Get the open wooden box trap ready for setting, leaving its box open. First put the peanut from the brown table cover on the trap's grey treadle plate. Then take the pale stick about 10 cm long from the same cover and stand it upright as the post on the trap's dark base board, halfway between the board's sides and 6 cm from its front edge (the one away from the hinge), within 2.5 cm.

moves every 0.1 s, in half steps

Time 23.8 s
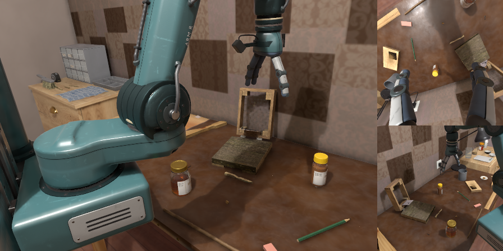C524 R541548414500600500459500591106t500437622i510562623m490562623e497484377

R500498498
hold
hold
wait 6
R495502497t500501500i500499500m500499500
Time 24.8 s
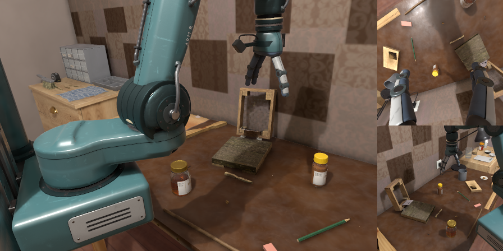C524 R541548414500600500458500591106t500437622i510562623m490562623e497484377

R484516493t500509500i500491500m500491500
R472532489502504500500t500512500i500488500m500488500
R461552487502516500500t500511499i500489499m500489499
R455568486500528500500t500508499i500490499m500490499
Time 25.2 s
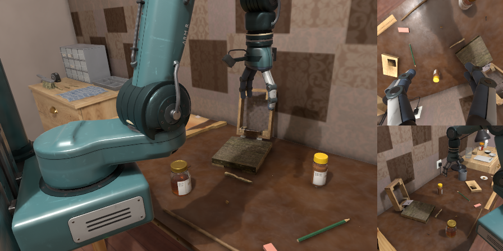C524 R535557412500600500466500594086t500449622i510549623m490549623e494482375

R457574487500542500500t500507499i500489496m500489496
R461574489500552500500t500506500i500488492m500488492
R466574490500554500500t500506499i500486487m500486487
R468572490500556500500t500506495i500488489m500488489
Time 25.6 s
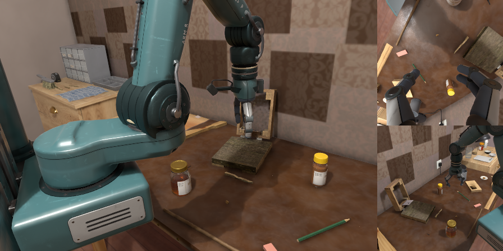C524 R527574410501600500504500600062t500457622i510533613m490533613e494482377

R470572491500558500500t500508492i500489493m500489493
R472574491502558500500t500509490i500490498m500490498
R474574490502558500500t500511490i500489499m500489499
R476572490500558500500t500509494i500495500m500495500
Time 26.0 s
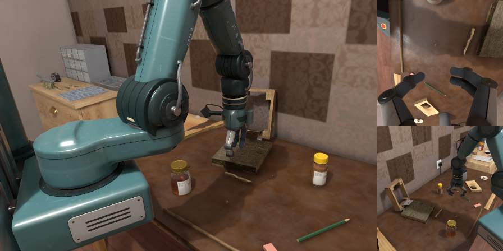C524 R521591409500600500547500588037t500469610i510521609m490521609e498485384

R478570492500560500500t500507497i500495500m500495500
R479570494502560500500t500506499
R483574495502558500500t500507500
R485576495500552500500t500505499i500499499m500499499
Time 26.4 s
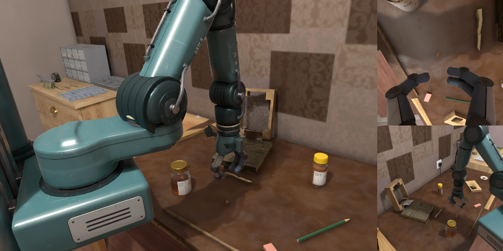C524 R517608408500600500581500559026t500477608i510518609m490518609e506493396

R489580496500536500500t500510496i500494497m500494497
R493580497502518500500t500503500i500499500m500499500
R495562497t500505498i500495498m500495498e524560522
R497542496t500500502i500503502m500503502
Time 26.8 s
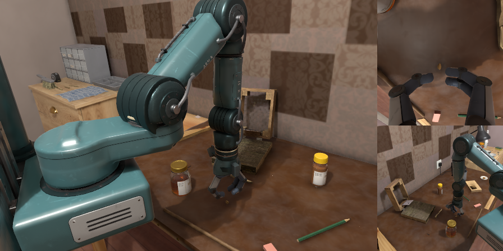C524 R515623407500600500588500548017t500483607i510514608m490514608e514508405

R499520496
hold
hold
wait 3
R497498496
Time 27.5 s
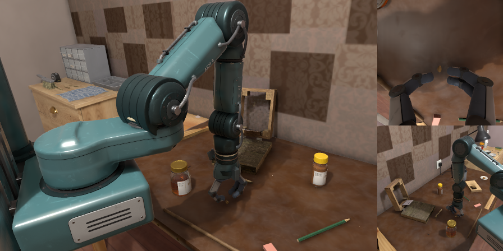C524 R516625407500600501587500549021t500482608i510517610m490517610e514510405

hold
R499498496
hold
hold
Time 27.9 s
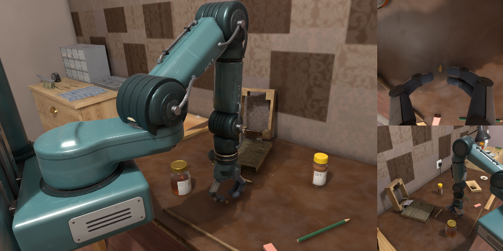C524 R515625407500600500587500549021t500482608i510517610m490517610e514510405

hold
R498500500
R496502503500502500500
R495506505
R495506505
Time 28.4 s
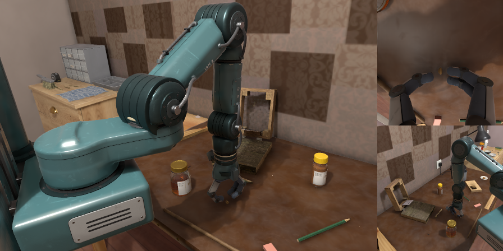C524 R515626408500600500588500548021t500482608i510517610m490517610e514511406

R497508505
R498508502
R498508498
R499508496500500498500
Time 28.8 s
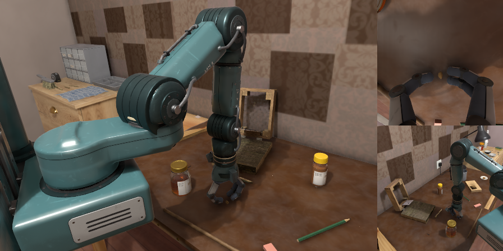C524 R514628409500600500588500548021t500482608i510517610m490517610e514513408

R501510494
R503508493500500500500
R503508493
R503508491
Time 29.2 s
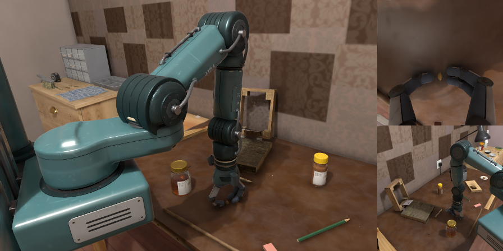C524 R515630408501600500588500548020t500482608i510517609m490517609e515515408

R500498498
Rt500499500
hold
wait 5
R497500496
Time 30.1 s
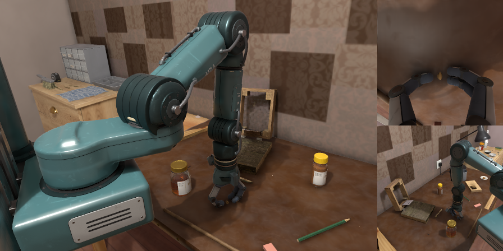C524 R515629408500600500588500548021t500482608i510517610m490517610e515515408

hold
hold
R500502498m500500499
Ri500499499
R500500498
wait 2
Rt500500501
Ri500500501m500500501
Rt500505501i500496501m500496501
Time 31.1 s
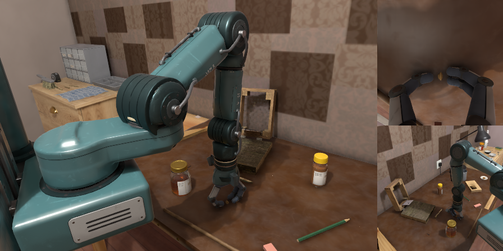C524 R515630408500600500588500548021t500482608i510517609m490517609e515515408

Rt500505500
R500502498i500495500m500495500
Rt500503500i500495500m500495500
R498500498t500503500i500495500m500495500
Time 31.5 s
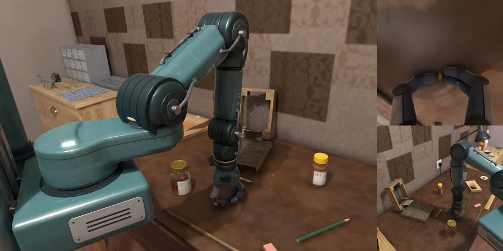C524 R515630408500600500588500548010t500487608i510511609m490512609e515515408

Ri500495500m500495500
Rt500503500i500495500m500495500
Rt500503500i500495500m500495500
R500502498t500504500i500495500m500495500
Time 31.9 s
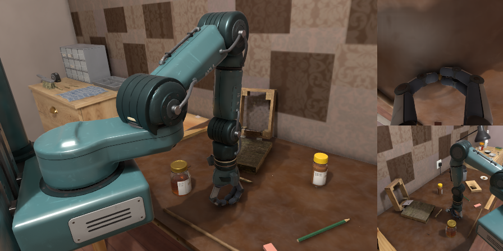C524 R515630408500600500588500548002t500490608i510506609m490507609e515515408

Rt500504500m500496500
Rt500500499i500500499m500499499
R500500498i500500499m500500499
hold
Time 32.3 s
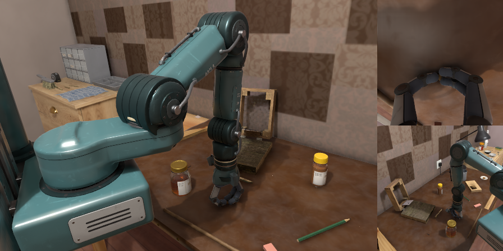C524 R515630408500600500588500548001t500490608i510505608m490506609e515515408

hold
R500482500
R503468504t500501500m500499500
R504470509498496498500
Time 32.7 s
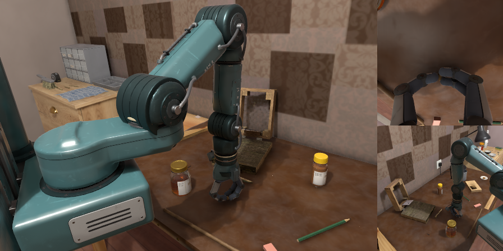C524 R516625408501600500588500548001t500490608i510505608m490506609e514512407

R504476513498492498500
R505480517500490498500
R507480515500490498500
R507480515497490496500
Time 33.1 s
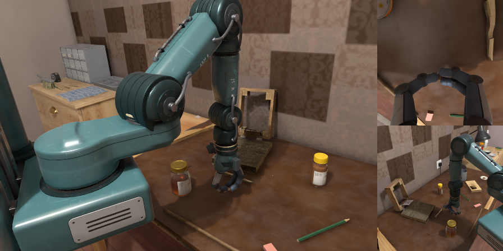C524 R517621412502600499584499554001t500490608i510505608m490506609e512507408

R505482515497490496500
R503484516497488496500
R507486515497486496500
R507488515495484495500i500499500e482494515
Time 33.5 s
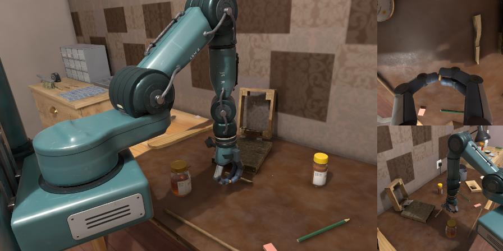C524 R519618416505600498579497562001t500490608i510505608m490506609e510504412

R507490517495482495500
R506482521497480494500
R506482521497482494500
R507488517495482497500
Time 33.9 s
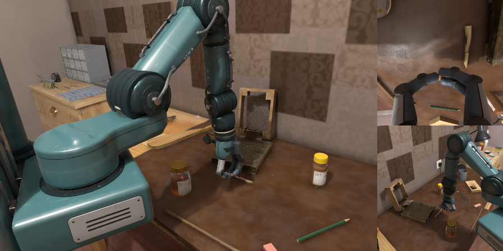C524 R520615421511599496570495572001t500490608i510504608m490506609e505503414

R511484527495474495500
R519478549496458487500
R524472567497446482500
R525470573498442480500
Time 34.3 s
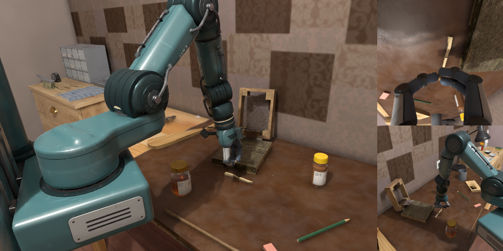C524 R525610433521598498542492591001t500490608i510504608m490506609e500501417

R527472574500442480500
R529474574503442481500
R531474574505444481500
R531474574507444481500
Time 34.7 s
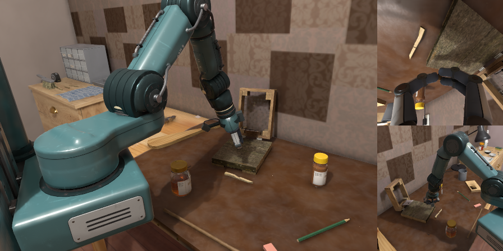C524 R532605450533593513497487599001t500490608i510504608m490506609e496501420

R531476574509442482500
R531476574513442483500
R532478576514444485500
R534482577514444487500
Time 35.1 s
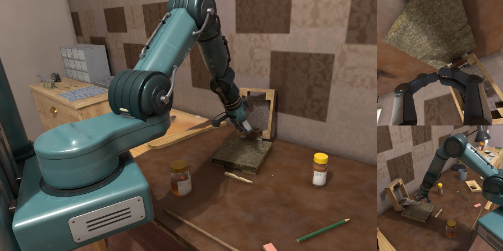C524 R539601468534587535454483587001t500490608i510504608m490506609e499504419

R532486576514452489500
R530490568511470494500
R528494564508482497500
R520500557504488497500
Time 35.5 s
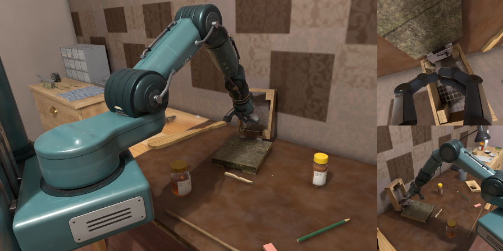C524 R545599484528583548435480573001t500490608i510504608m490506609e502511423

R520506541
R516506522
R507502507
hold
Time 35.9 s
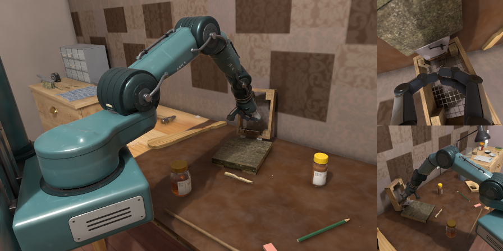C524 R548601488528583548434480573001t500490608i510504608m490506609e502517427

hold
hold
hold
R501514504491498506500
R503528508480496512500
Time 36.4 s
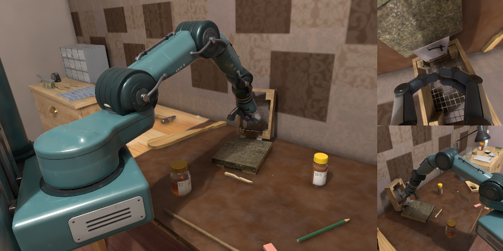C524 R548603490524586545434481573001t500490608i510504608m490506609e502519428

R505528503477498510500
R504518497483498507500
R502512498487498506500
R502512502487498506500
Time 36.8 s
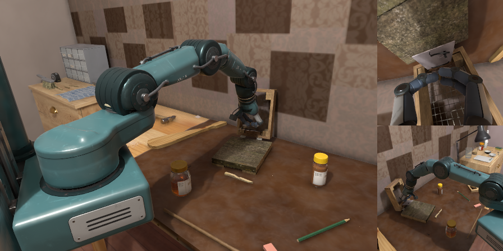C524 R549607490519593533434487574001t500490608i510504608m490506609e503531431

R503512504487498506500
R498512498489498506500
R497512492
R497508492
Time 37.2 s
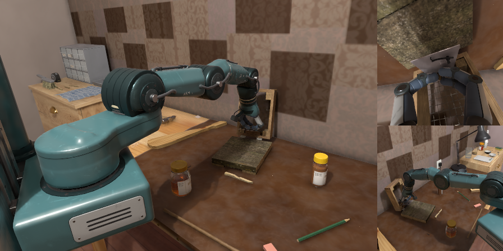C524 R549611490515595527433490574001t500490608i510504608m490506609e504547430

R495504495e495484505
R492504491e493464507
R492504489m500499500e491472506
R494502491e494484503
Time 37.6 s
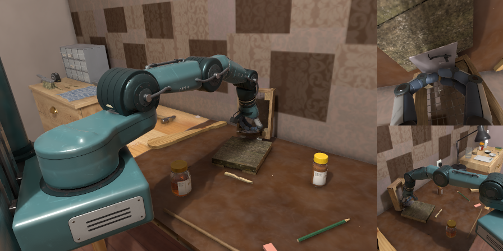C524 R548612489515595527433490574000t500490608i510503607m490506609e503542431

R494504491
R497500492
hold
hold
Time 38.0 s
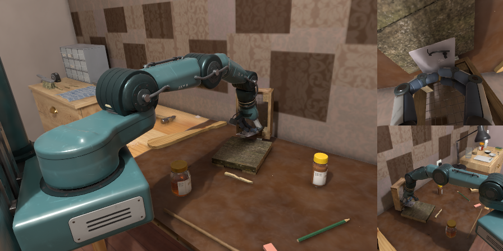C524 R548613488515595527433490574000t500490608i510504608m490506609e503540431

hold
hold
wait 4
Rt500499500m500499500
Rt500498500i500502500m500502500
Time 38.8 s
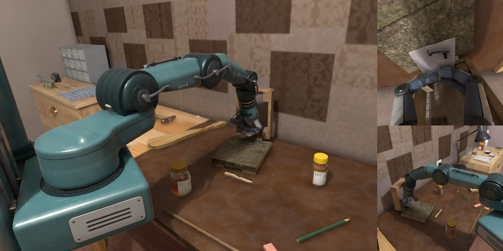C524 R548613488515595527433490574001t500490608i510504608m490506609e503540431

Rt500498500
hold
Rt500501500
Rt500501500i500502501m500501500
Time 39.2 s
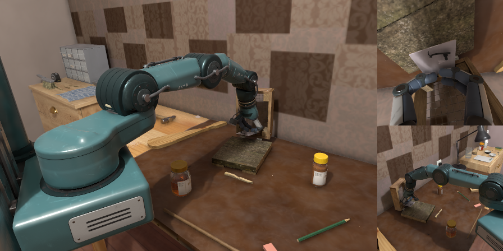C524 R548613488515595527433490574004t500488608i510505607m490508609e503539431

hold
Ri500502501
Ri500502501
hold
R498496498
R500496500i500502502
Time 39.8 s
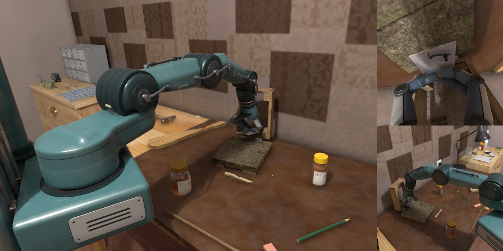C524 R548612488515595527433490574004t500489608i510506607m490508609e503540431

R500496500
R500496500
R500496500
R502496502
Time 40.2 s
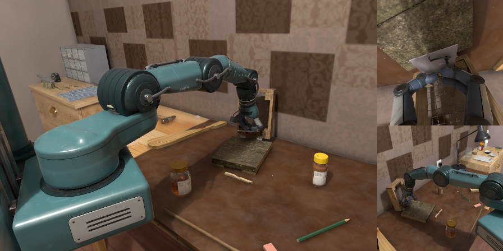C524 R548611489515595527433490574004t500489608i510507608m490508609e503542431

R500496500
R500496498
hold
R499488496e506490497
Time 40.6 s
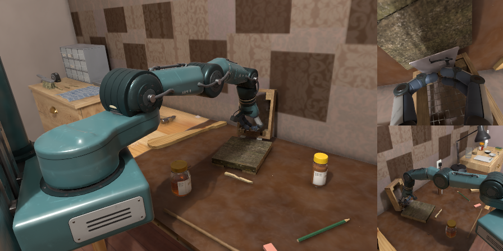C524 R549611490515595527433490574004t500489608i510507609m490508609e504545431

R497472496
R494460489t500493500i500509500m500509500
R486456476t500492500i500510500e506408489
R480454467m500508500e504408477
